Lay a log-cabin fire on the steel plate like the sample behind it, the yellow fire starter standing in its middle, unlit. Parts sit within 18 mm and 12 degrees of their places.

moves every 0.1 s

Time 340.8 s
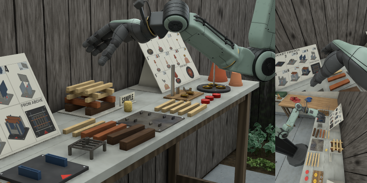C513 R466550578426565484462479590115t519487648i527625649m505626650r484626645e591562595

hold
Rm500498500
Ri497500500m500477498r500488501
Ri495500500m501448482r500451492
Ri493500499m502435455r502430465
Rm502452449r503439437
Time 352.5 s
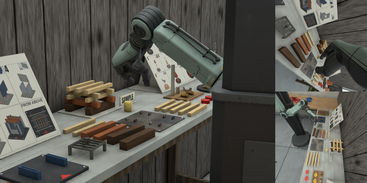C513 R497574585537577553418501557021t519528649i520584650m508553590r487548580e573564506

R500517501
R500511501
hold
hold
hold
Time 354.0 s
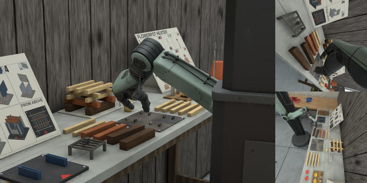C513 R497595586537577552418500558021t519528649i520584650m508553590r487548580e575577505

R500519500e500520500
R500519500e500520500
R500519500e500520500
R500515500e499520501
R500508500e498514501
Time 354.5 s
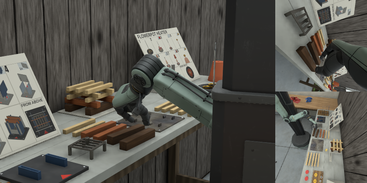C513 R497605586537577552418500558021t519528649i520584650m508553590r487548580e575588505

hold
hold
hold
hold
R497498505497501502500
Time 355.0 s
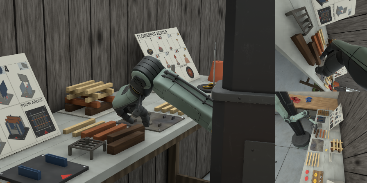C513 R497606586537577552418500558021t519528649i520584650m508553590r487548580e575590506

R492496511494502504500
R486492519490503507500
R483488524487504510500
R484491524487504510500
R488498519490503508500
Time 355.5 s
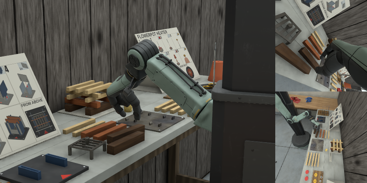C513 R490602595528590534422500562021t519528649i520584650m508553590r487548580e563588515

R493506511494502505500
R497510504
R499507500
hold
hold
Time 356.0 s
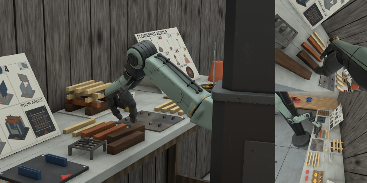C513 R488605597524593529423500564021t519528649i520584650m508553590r487548580e561587517

hold
R499500494502499498500
R498498485505499496500
R496494473509498493500
R495491464512497491500
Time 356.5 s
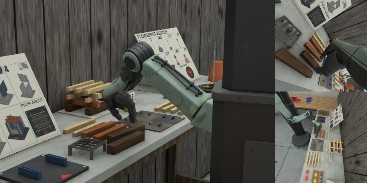C513 R487604592529588536422500562021t519528649i520584650m508553590r487548580e562588514

R495492460514497490500
R495497461513497490500
R496503469511498492500
R497508477508498494500
R498511487504499496500
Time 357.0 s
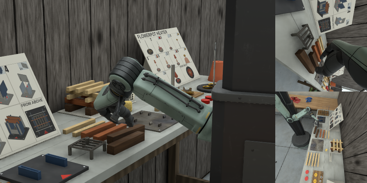C513 R485602575539573555419499559021t519528649i520584650m508553590r487548580e566589507

R499511494
R500507498500500499500
R500502500
hold
hold
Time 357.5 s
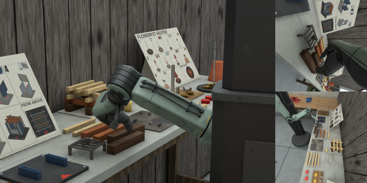C513 R484605572541571558419500558021t519528649i520584650m508553590r487548580e567589506

R500509500
R500519500
R500524500
R500523500
R500518500500500501500
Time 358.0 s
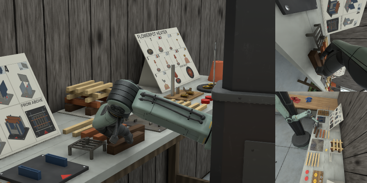C513 R484615572541571557419500558021t519528649i520584650m508553590r487548580e569589506

R500513500
hold
hold
R501500500
hold
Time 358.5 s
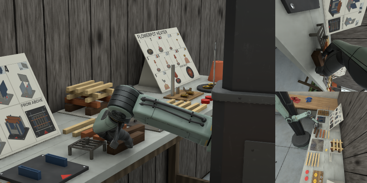C513 R484618572541571557419500558021t519528649i520584650m508553590r487548580e570589505

R500500500
hold
Rt500505500i500496500
Rt500506500i500494500
Rt500506500
Rt500505500i501494500
Rt500505500i501494500
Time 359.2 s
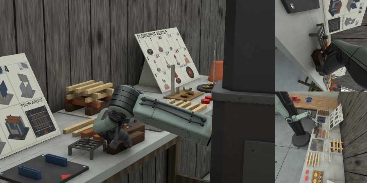C513 R484618572541571557419500558013t519534649i520579650m508553589r487548580e570589505

Rt500505499i501494499
Rt501514495i502486495m500500497r500500497
Rt502523492i503477492m500500496r500500496
R500497500t503525491i504476491
R500491500t503526492m500500496r500500496
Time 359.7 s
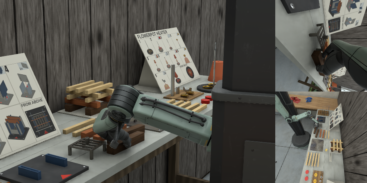C513 R484618572541571557419500558010t519535648i521576650m508553586r487548576e570589505

R501484504i504476492m500500496
R501477511t503525492m500500496r500500497
R503476523i504476491m500500496r500501497
R505481537500499500500
R507486548m500500496r500501497
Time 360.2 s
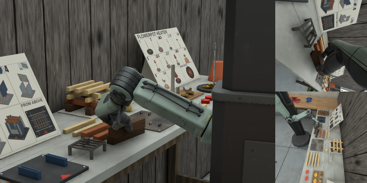C513 R486607582540571557418500558010t520536648i522576650m508553580r487549571e567589508

R507490553
R507493554501499500500m500500497r500501497
R507495554501498500500
R507497554
R507499555500499500500m500501499r499501499
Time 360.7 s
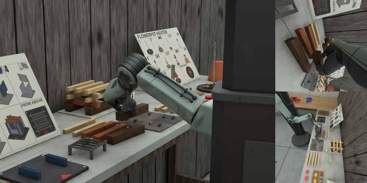C513 R490604612540571558417500556010t520536648i522576650m508553577r487551568e560587517

R507501555500498500500
R507503554
R507506550
R506507544501499500500
R504509532501498500500
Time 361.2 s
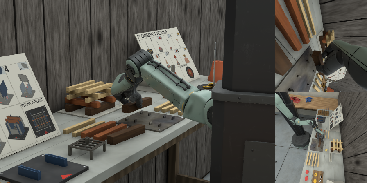C513 R494606640539571558417501555010t520536648i522576650m508554576r486551567e555583531

R502510517
R501509506
hold
hold
hold
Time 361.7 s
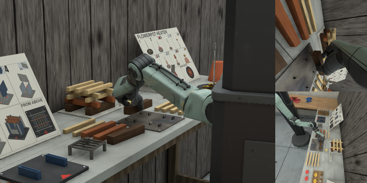C513 R495609645538571559416500554010t520536648i522576650m508554576r486551567e555582533

hold
R499507500501501500500t504525492
R499513500503501499500
R500514500
R500512500
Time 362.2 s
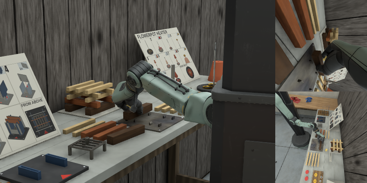C513 R495614645540569561416500555010t520536648i522576650m508554576r486551567e555582532

R500509500
R500507499
R500504499
hold
hold
Rt502513497i501488497
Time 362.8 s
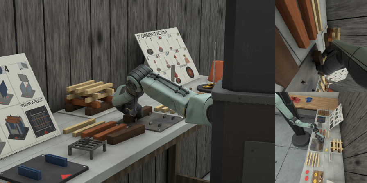C513 R495617645539569561416500555010t520536648i522576650m508554576r486551567e555583532

R500501500500501500500t500499500i500499500
Ri500501500
hold
Rt501500500i500501500
hold
Rt500497500i500503500
hold
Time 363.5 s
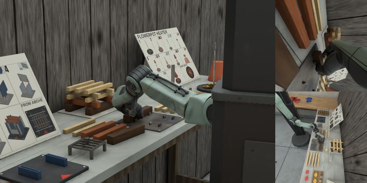C513 R495617645540569560417500555015t520533649i521579650m508554576r486551567e555582532

hold
Ri499501500m500499506r500498505
R501497500m500499507r500499506
R500492500m500500507r500500508
R500486498m500500503r501499507
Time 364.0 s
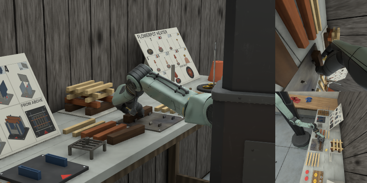C513 R495616645540569561417500555018t520531649i521582650m508553582r486550573e555582532

R499478495m500500503
R498475486500501500500r501498504
R496477474500502500500m500500503r500499502
R495483463501503499500m500500503
R494487456501503499500
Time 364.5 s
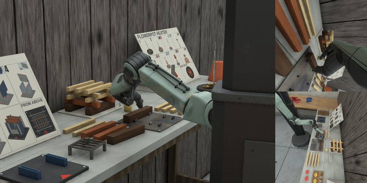C513 R493604634541568560418499557018t520530649i521582650m508553586r487548579e555584527

R493491453501503499500m500500503
R493494452501504499500
R493498452500504498500
R492502452500504498500
R493504457500503499500
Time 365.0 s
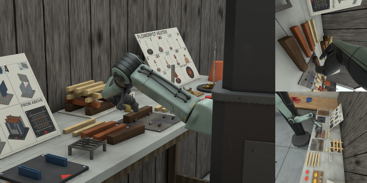C513 R489601608546567559421500562018t520530649i521582650m508553589r487548579e558587516

R495508465500503499500
R497509477
R498510488
R499508495500501500500
hold
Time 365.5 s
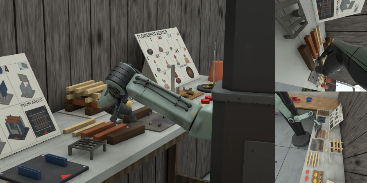C513 R488606597548566558423500564018t520530649i521582650m508553589r487548579e560588512

R500501500
hold
hold
R500509500500499500500
R499518500
R500523500
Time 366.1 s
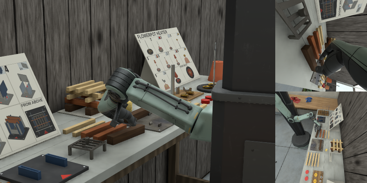C513 R487610597548566558423500564018t520530649i521582650m508553589r487548579e561588512

R500522500
R500518500
R500512499
R500506499
R500502500
